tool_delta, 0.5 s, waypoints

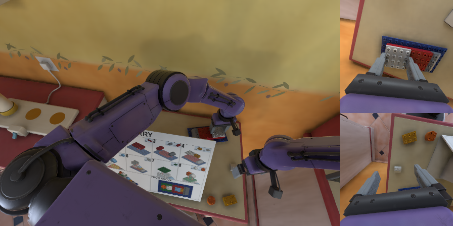R 294 610 152, 0 100 0, -99 0 -13, 94. L 240 694 378, 0 100 0, -99 0 -13, 57. Base. Camera 738, 0 82 57, 100 0 0

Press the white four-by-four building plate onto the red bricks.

R552544521500499491466 L500502489500500500515 B500500500
